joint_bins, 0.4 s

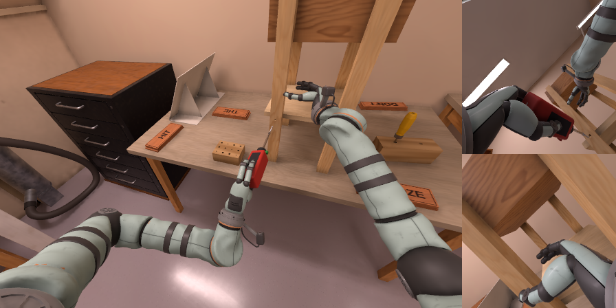R joints 71 10 -19 67 24 -29 111, 749 62 1044, 39 92 0, 92 -39 0, 61, tips 12 3 104, 18 76 105, 3 76 105. L joints 44 47 -71 118 -53 -102 135, 503 124 929, 100 -3 0, 0 0 -100, 33, tips 27 -15 104, 16 -63 106, 3 -60 105. Torso joints 169. Base. Head 21 31. Camera 196 34 1289, 66 31 -68, 35 -93 -8

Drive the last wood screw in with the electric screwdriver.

131 125 128 121 125 131 127 193 128 128 128 128 128 128 128 128 128 128 128 128 127 127 129 130 57 128 128 128 128 128 128 128 128 128 128 128 128 128 128 128
